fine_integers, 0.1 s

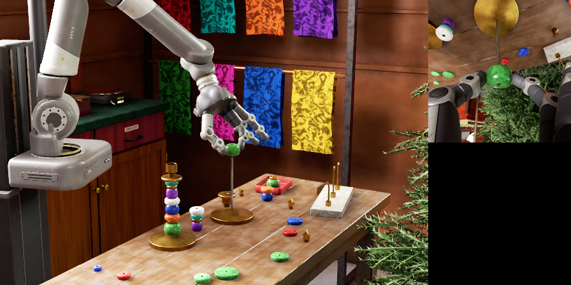R 533 112 214, 42 -27 -86, 64 77 7, 37, tips 0 -32 176, 30 108 171, 0 29 177, -30 98 175. Camera 934 -1740 669, -23 95 -23, 97 24 0
53302,11199,21424,9183,24559,-1522,3750,0,-3197,17560,3035,10757,17061,0,2882,17742,-3034,9777,17544

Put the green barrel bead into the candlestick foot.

53300,11230,19515,9168,24559,-1510,2310,0,-2144,17288,3034,10777,17050,0,1391,17280,-3034,9819,17525
